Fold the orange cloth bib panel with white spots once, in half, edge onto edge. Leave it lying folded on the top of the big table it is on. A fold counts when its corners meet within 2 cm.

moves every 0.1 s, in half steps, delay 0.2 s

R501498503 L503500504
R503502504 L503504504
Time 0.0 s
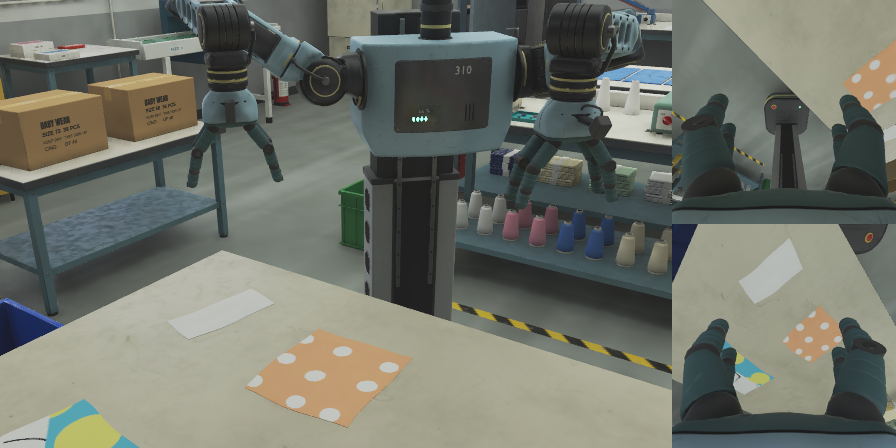C522 R461581505500600500599500515112t519434631i519566631m481566631r481434631e439521579 L579581475500600500401500485112t519566631i519434631m481434631r481566631e617538541

R503514504e500516496 L503514504e496518500
R503532504e502534496 L501532503e496534500
R501550503e500550496 L501550503e496552498
R501564503e500556496 L501564503e501560498
R501562503e500558496 L503564504e501560498
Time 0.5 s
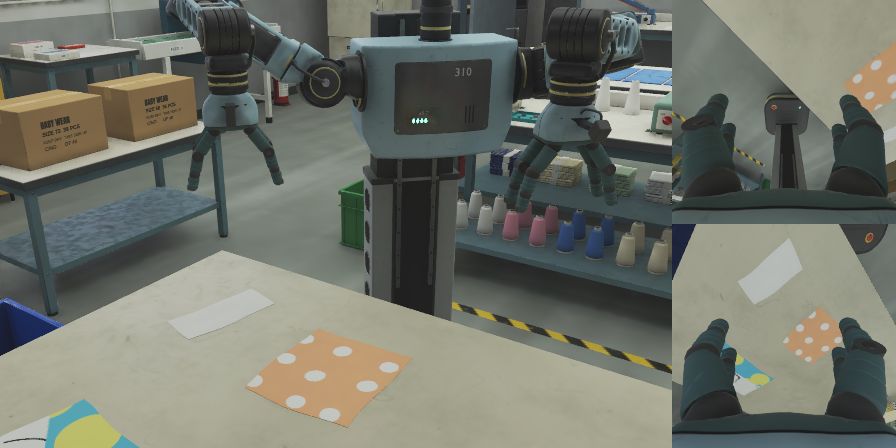C522 R461584505500600500599500515112t519434631i519566631m481566631r481434631e439525579 L579584475500600500401500485112t519566631i519434631m481434631r481566631e617542541

R501560503e499558497 L503562504e501560498
R503554504e499556497 L503554504e498558499
R503552504e500554496 L503552504e496556498
R501550503e502552496 L503548504e496554500
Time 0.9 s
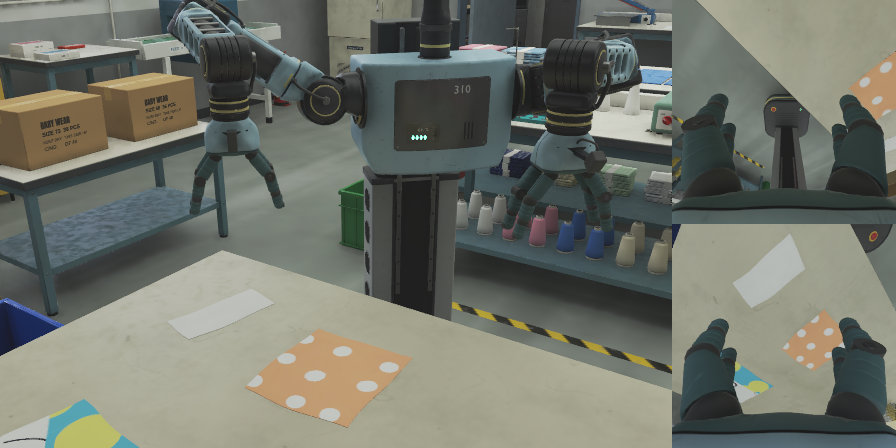C522 R461595505500600500599500515112t519434631i519566631m481566631r481434631e438534578 L579595474500600500401500485112t519566631i519434631m481434631r481566631e617551541

R501550503e502554496 L501550503e496554500
R501550503e502554496 L501550503e496554500
R501546503e501554498 L501548503e496554500
R501534503e503548499 L503536504e493548501
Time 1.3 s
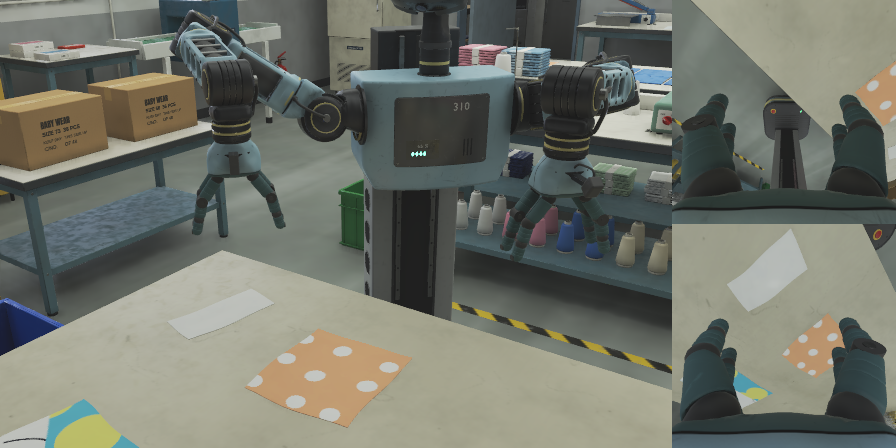C522 R461603505500600500599500515112t519434631i519566631m481566631r481434631e438542578 L579603475500600500401500485112t519566631i519434631m481434631r481566631e617560541

hold
hold
hold
R504500502
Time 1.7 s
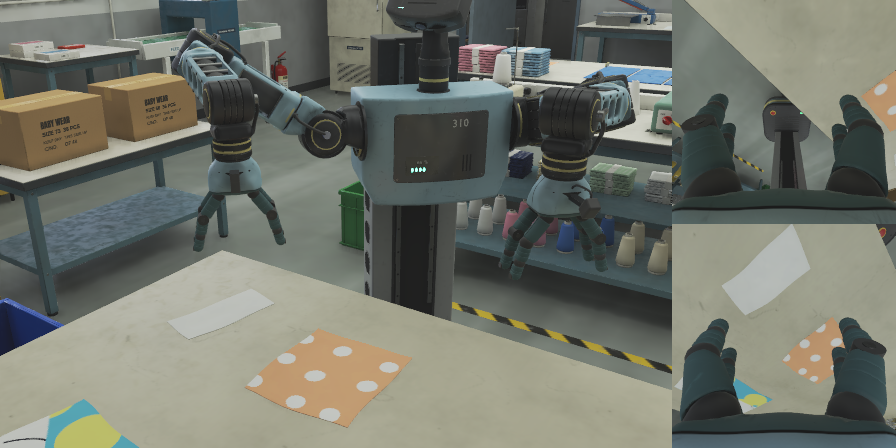C522 R460609505500600500599500515112t519434631i519566631m481566631r481434631e439548579 L579608475500600500401500485112t519566631i519434631m481434631r481566631e617565541

hold
hold
R515504497500496500500t500502500i500498500m500498500r500502500
R530506491500492500500t500512500i500488500m500488500r500512500
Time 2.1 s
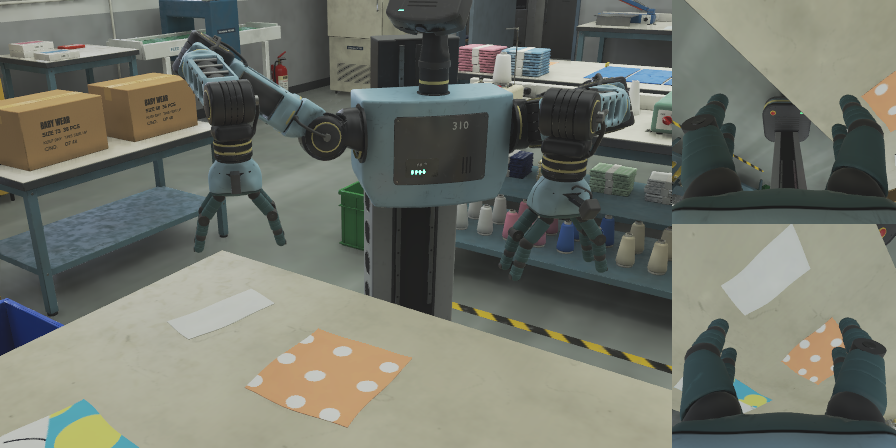C522 R461609505500600500599500515112t519434631i519566631m481566631r481434631e439548579 L579608475500600500401500485112t519566631i519434631m481434631r481566631e616565541

R549512480500486500500
R564516473500482500500t500511500i500489500m500489500r500511500
R577520466498478499500t500511499i500490499m500490499r500510499
R582524464498476499500t500511500i500489500m500489500r500511500
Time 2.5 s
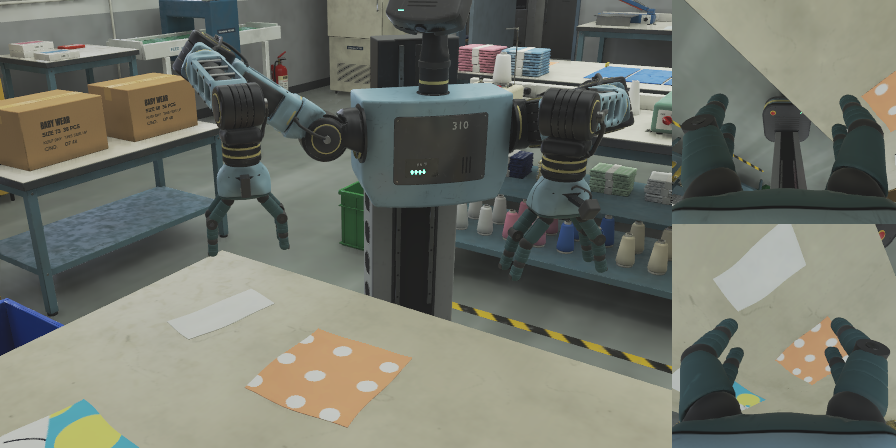C522 R467610502500600501598500521092t519446631i519554632m481554632r481446632e441547574 L579608475500600500401500485112t519566631i519434631m481434631r481566631e616565541

R587526464498474499500t500511500i500489500m500489500r500511500
R587528464498472499500t500512500i500488500m500488500r500512500
R587532462498470499500t500512500i500489500m500489500r500511500
R585534463499468497500t500506500i500489500m500489500r500511500e540506428
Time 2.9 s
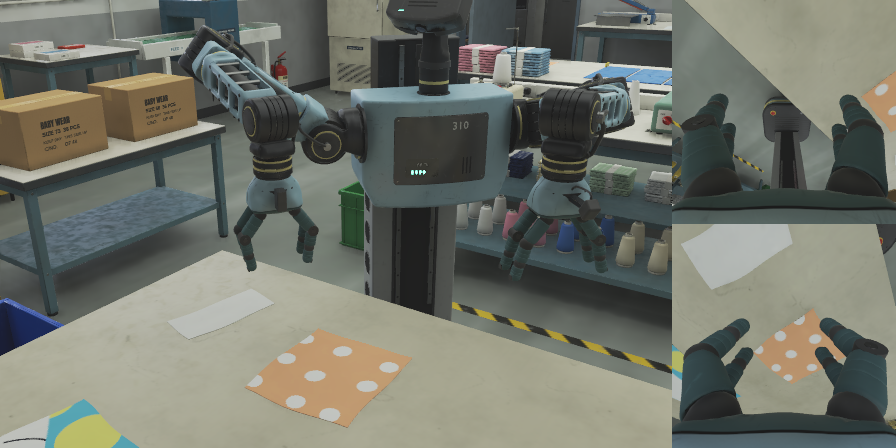C522 R480614496499600501594500534066t519460631i519542631m481542631r481458631e447545564 L579609475500600500401500485112t519566631i519434631m481434631r481566631e616565541

R582536464499466497500t500505500i500495500m500495500r500505500e533518429
R576538467499466497500i500495500m500495500r500505500e527530431 L501500503
R569538471498464499500t500507499i500491499m500491499r500509499e524532436
R563540474498464499500t500501500i500499500m500499500r500501500e525530443
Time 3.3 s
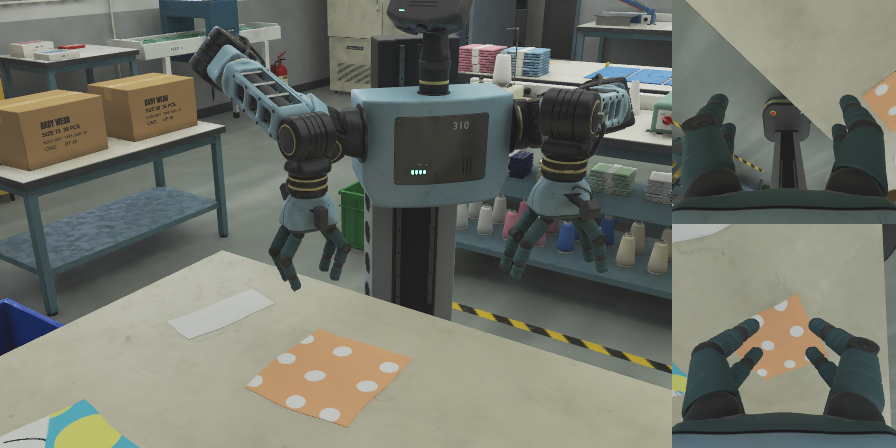C522 R492620490500600501586500551049t519468631i519533631m481533631r481467631e453546552 L579609475500600500401500485112t519566631i519434631m481434631r481566631e616565541

R555540477498464499500i500499500m500499500r500501500e522532449
R549542480499466497500i500502500m500502500r500498500e520534454
R538542484498466499500e517534459
R532544487498466499500
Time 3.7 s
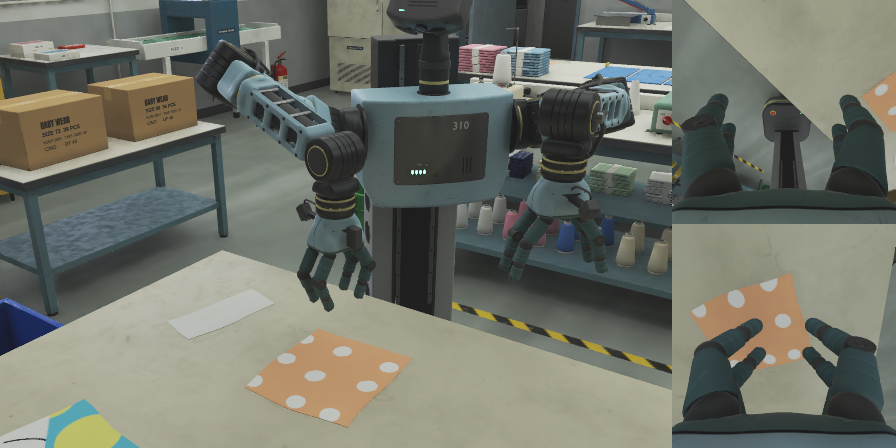C522 R502627486500600501575500566044t519470631i519530631m481530631r481470631e456551544 L579609474500600500401500485112t519566631i519434631m481434631r481566631e616565541

R523540491498468499500
R518536496498472499500
R510530498498476499500
R507524499498480499500
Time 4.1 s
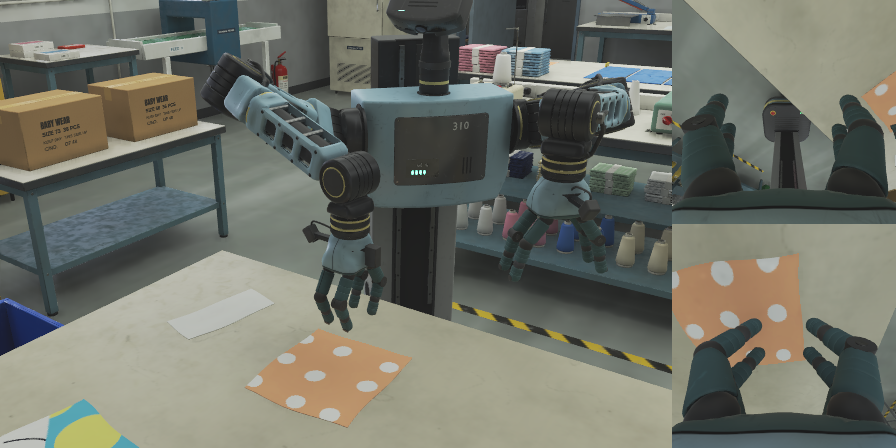C522 R506634484500600500562500579045t519469631i519531631m481531631r481469631e459554539 L579609474500600500401500485112t519566631i519434631m481434631r481566631e616565541

R504516502
hold
R501502503500498500500
hold
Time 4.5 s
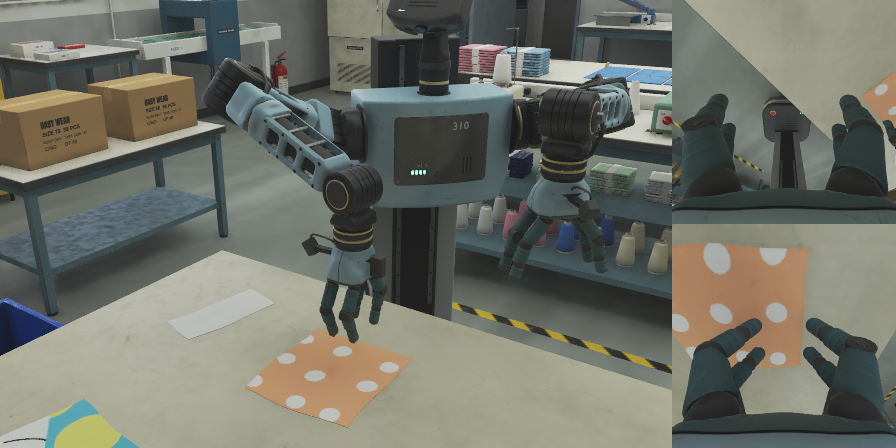C522 R506637483500600500555500584045t519469631i519531631m481531631r481469631e459556538 L579609474500600500401500485112t519566631i519434631m481434631r481566631e616565541

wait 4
R503496504
hold
hold
R503498504
hold
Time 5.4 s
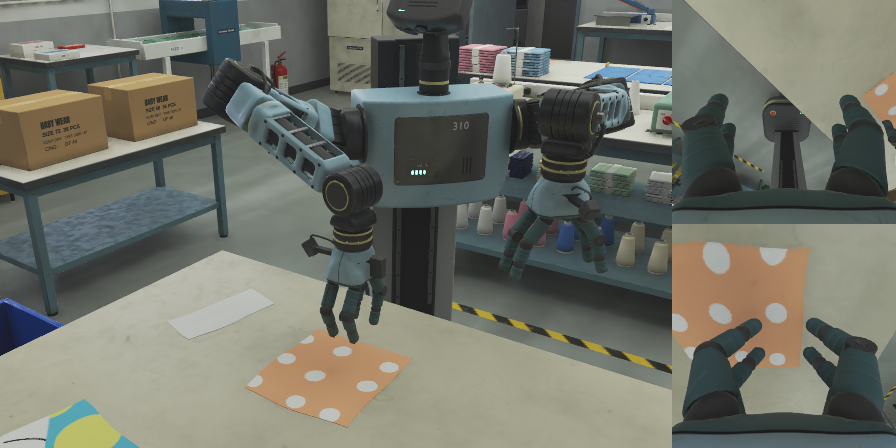C522 R506637483500600500555500584045t519469631i519531631m481531631r481469631e459556538 L579609474500600500401500485112t519566631i519434631m481434631r481566631e616565541

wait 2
R501514503
R501528503
R500538504
R500540504
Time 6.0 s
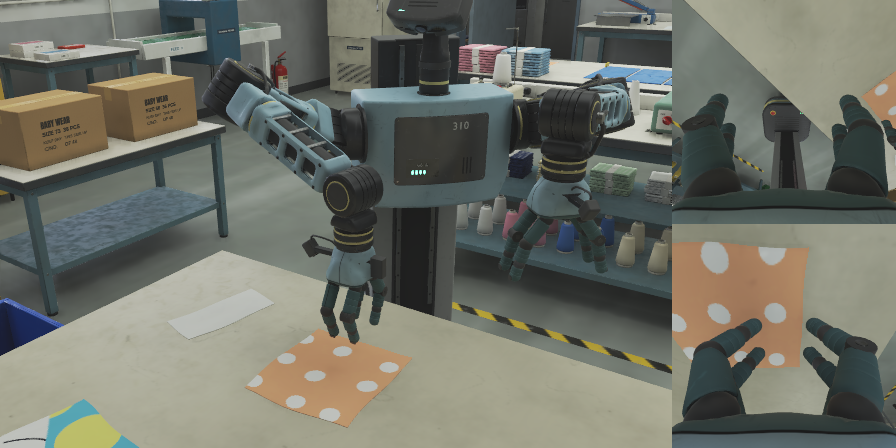C522 R507639484500600500555500584045t519469631i519531631m481531631r481469631e459556538 L579609475500600500401500485112t519566631i519434631m481434631r481566631e616565541

R500534504
R501526503
R503516504
R501510503
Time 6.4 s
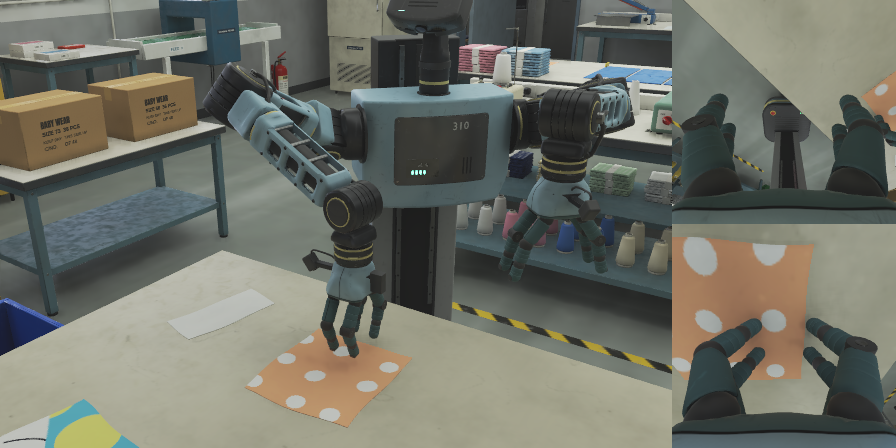C522 R506645484500600500555500584045t519469631i519531631m481531631r481469631e460558536 L579609474500600500401500485112t519566631i519434631m481434631r481566631e616565541

R501504503
hold
hold
hold
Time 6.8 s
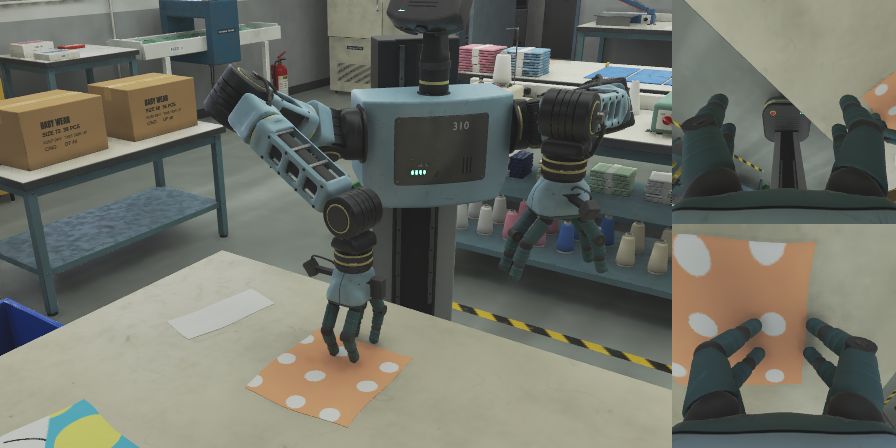C522 R506646484500600500555500584045t519469631i519531631m481531631r481469631e460558536 L579609474500600500401500485112t519566631i519434631m481434631r481566631e616565541

R502500501
R502502501
hold
hold
R501500503
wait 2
R501502503
hold
R501504503
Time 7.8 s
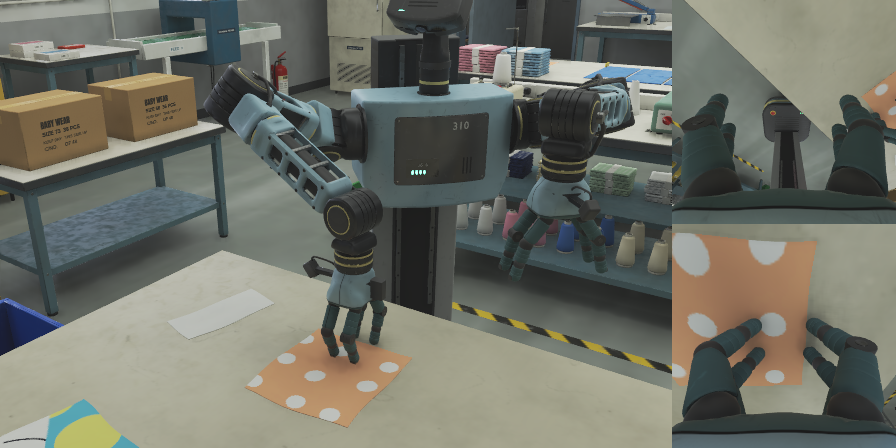C522 R507646484500600500555500584045t519469631i519531631m481531631r481469631e460558536 L579609475500600500401500485112t519566631i519434631m481434631r481566631e616565541

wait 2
Rt500505500i500495500m500495500r500505500
hold
R501502503t500505500i500495500m500495500
Rt500505500i500495500m500495500r500505500
Rt500505500i500495500m500495500r500505500
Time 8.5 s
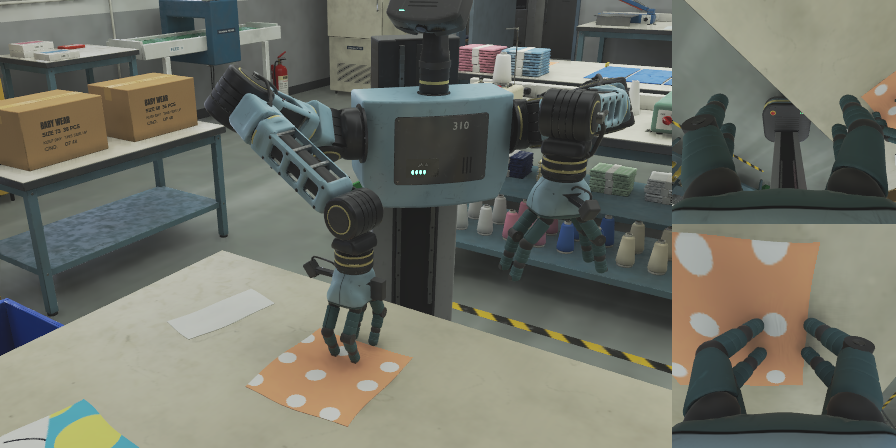C522 R507646484500600500555500584038t519473631i519527631m481527631r481472631e460558536 L579609475500600500401500485112t519566631i519434631m481434631r481566631e616565541

Rt500505500i500495500m500495500r500505500
R501504503t500505500i500495500m500495500r500505500
Rt500505500i500495500m500495500r500505500
Rt500505500i500495500m500495500r500505500
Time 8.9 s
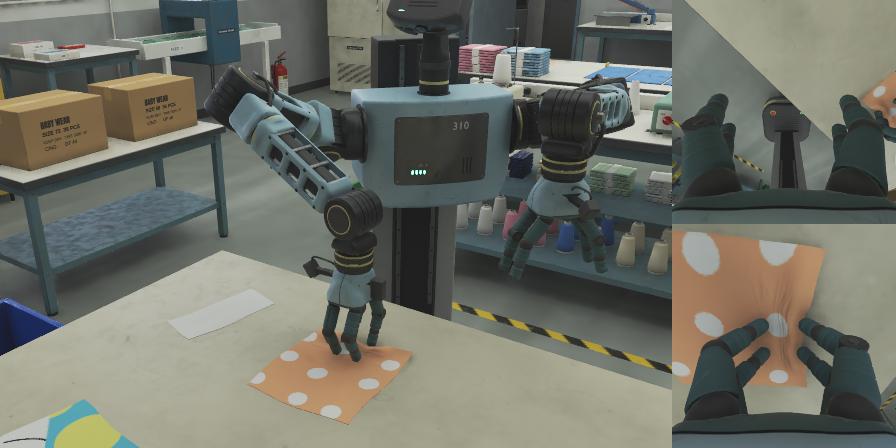C522 R507646484500600500555500584028t519478631i519522631m481522631r481477631e460558536 L579609475500600500401500485112t519566631i519434631m481434631r481566631e616565541

R501502503t500505500i500495500m500495500r500505500
Rt500505500i500495500m500495500r500505500
Rt500505500i500495500m500495500r500505500
R501504503t500505500i500495500m500495500r500505500
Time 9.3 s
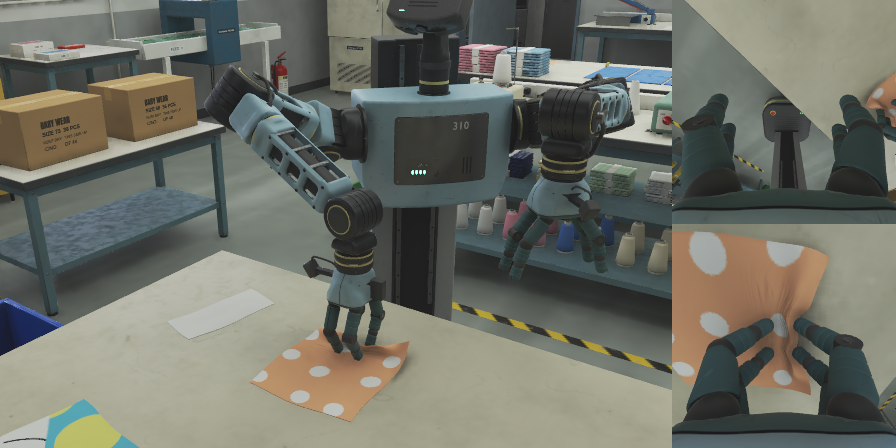C522 R507646484500600500555500584017t519483631i519516631m481516631r481482631e460558536 L579609475500600500401500485112t519566631i519434631m481434631r481566631e616565541

Rt500505500i500495500m500495500r500505500
Rt500505500i500495500m500495500r500505500
R503502504t500505500i500495500m500495500r500505500
Rt500505500i500494500m500495500r500505500
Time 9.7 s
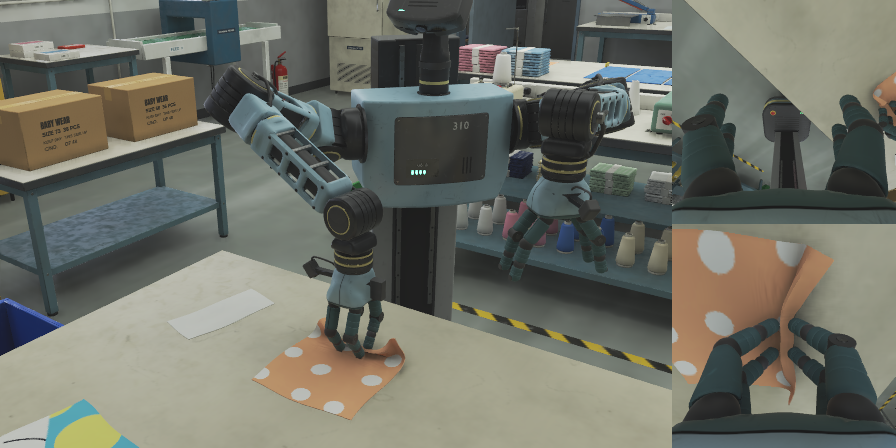C522 R506646484500600500555500584006t519489631i519511631m481511631r481487631e460558536 L579609475500600500401500485112t519566631i519434631m481434631r481566631e616565541

R501504503t500505500i500494500m500494500r500505500
Rt500506500i500493499m500494499r500506500
Rt500506500i500497499m500493499
R499504502t500503499i500494498m500495498r500504499
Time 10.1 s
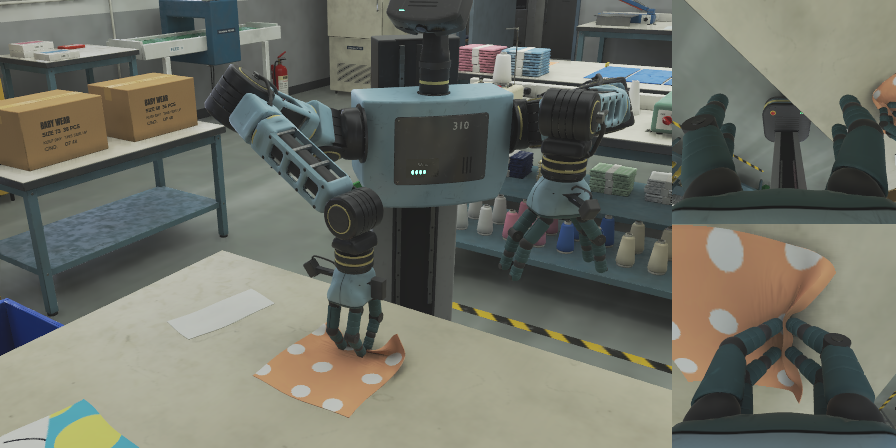C522 R507646484500600500555500584001t519493632i519509633m481508632r481489632e460558536 L579609475500600500401500485112t519566631i519434631m481434631r481566631e616565541

R501504503t500513493i500478489m500479489r500520490
R501504503t500523486i500464477m500465477r500534479
Rt500529480i500456466m500458466r500541468
Ri500457466
hold
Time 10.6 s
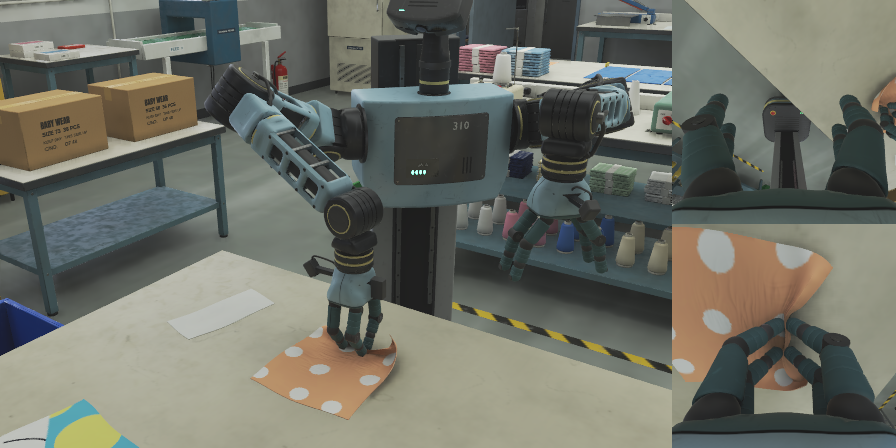C522 R507646484500600500555500584000t519494632i519509632m481507632r481491632e460558536 L579609475500600500401500485112t519566631i519434631m481434631r481566631e616566541

Rr500540469
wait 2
R500490500
R499476497500502500500
R493458492500504500500
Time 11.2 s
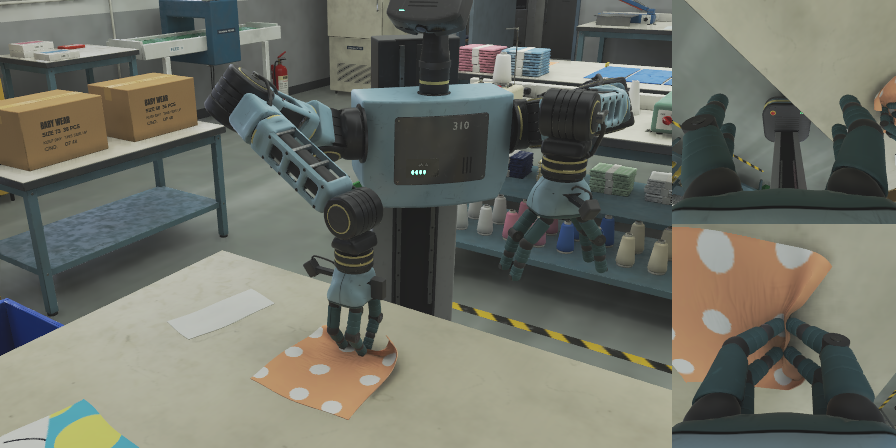C522 R507646484500600500555500584000t519494632i519509632m481507632r481491632e460558536 L579609475500600500401500485112t519566631i519434631m481434631r481566631e616565541

R490446485500506500500
R485446481500508500500
R484454478
hold
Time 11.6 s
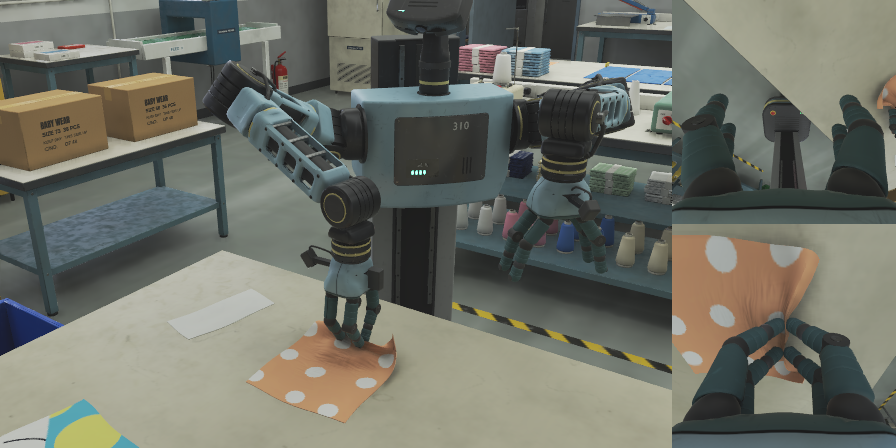C522 R505639482500600500557500582000t519494632i519509632m481507632r481491632e460556537 L579609475500600500401500485112t519566631i519434631m481434631r481566631e616565541

R494486490
R498494499
hold
hold
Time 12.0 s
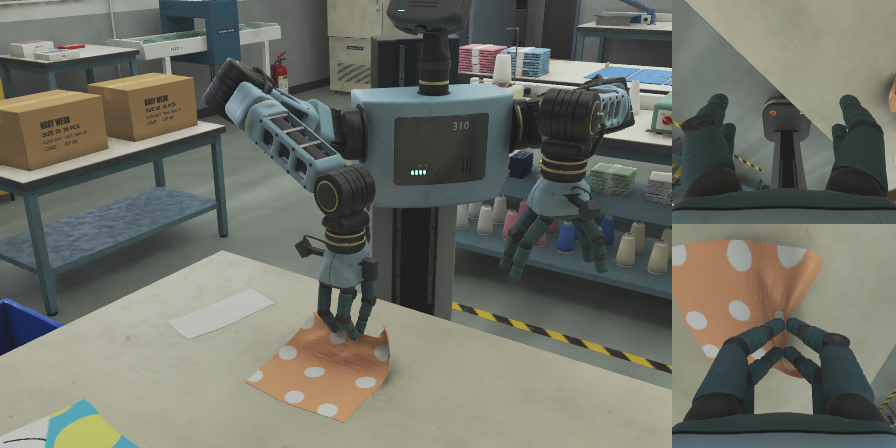C522 R503636479501600500558499581000t519494632i519509632m481507632r481491632e460556538 L579609474500600500401500485112t519566631i519434631m481434631r481566631e616565541

hold
hold
R491492491
R481486481
R467484464500498500500
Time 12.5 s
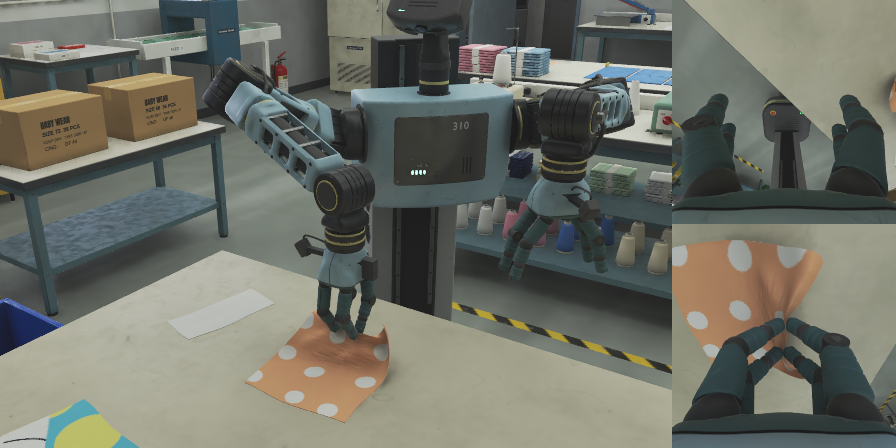C522 R503635479500600500558499581000t519494632i519509632m481507632r481491632e460556538 L579609474500600500401500485112t519566631i519434631m481434631r481566631e616565541

R459488454499496502500
R459494449499496502500
R464500452
R478502468
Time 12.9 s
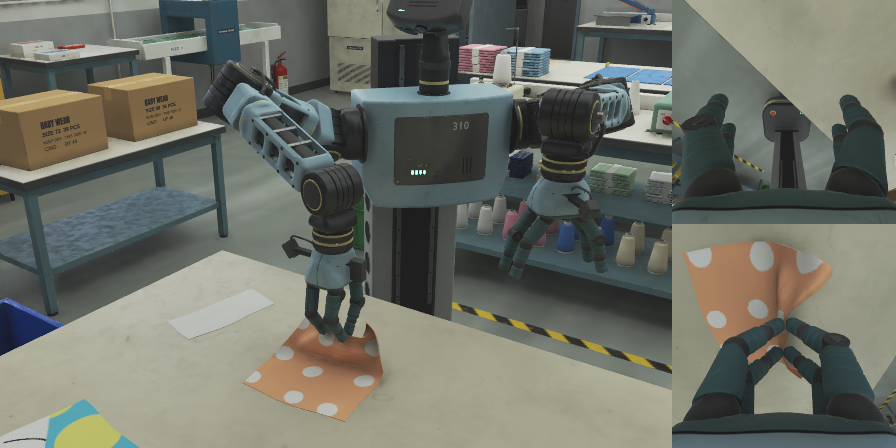C522 R496634471500600501557499582000t519494632i519509632m481507632r481491632e460557536 L579609474500600500401500485112t519566631i519434631m481434631r481566631e616565541

R489502483
hold
hold
R501498503
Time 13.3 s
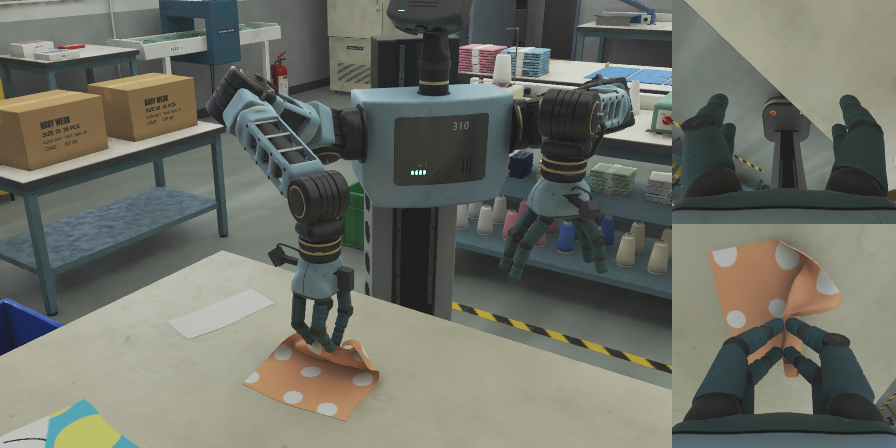C522 R494634468500600501557499582000t519494632i519509632m481507632r481491632e461559535 L579609474500600500401500485112t519566631i519434631m481434631r481566631e616565541

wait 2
R494502495500498500500
R485506485500496500500
R478514477500494500500
R475522471500494500500
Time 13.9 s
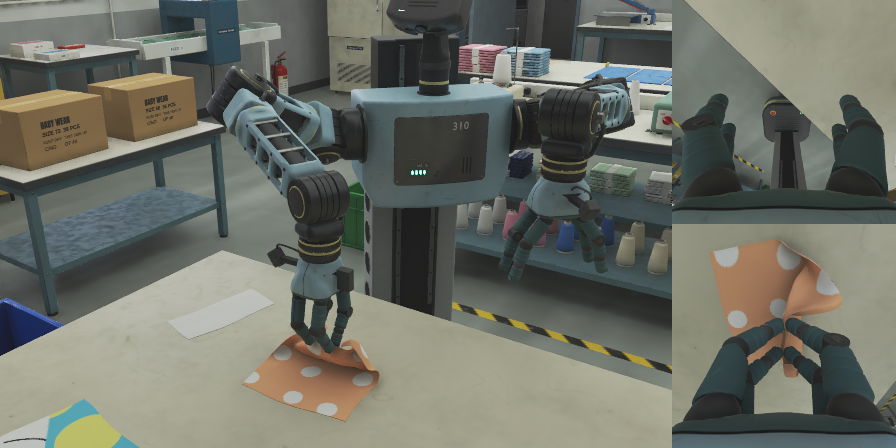C522 R494634467500600500556500583000t519494632i519509632m481507632r481491632e462559534 L579609475500600500401500485112t519566631i519434631m481434631r481566631e616565541

R478528473500494500500
R484528478497494501500
R493520487497496501500
hold
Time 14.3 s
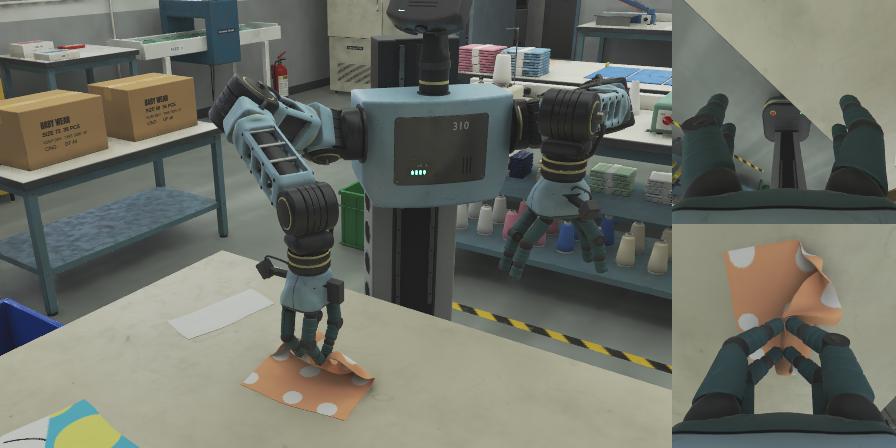C522 R490638463500600501553499585000t519494632i519509632m481507632r481491632e463563532 L579609474500600500401500485112t519566631i519434631m481434631r481566631e616565541

R500502500
hold
R501498503500500500500
hold
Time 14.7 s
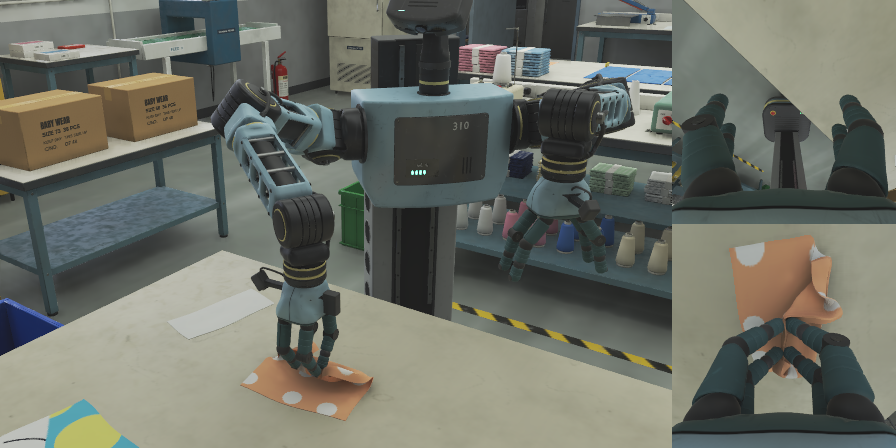C522 R489640461500600500552500585000t519494632i519509632m481507632r481491632e463564531 L579609474500600500401500485112t519566631i519434631m481434631r481566631e616565541

R504492509
R510482519
R521470533e485484515
R530462550
R537466562
R543478572
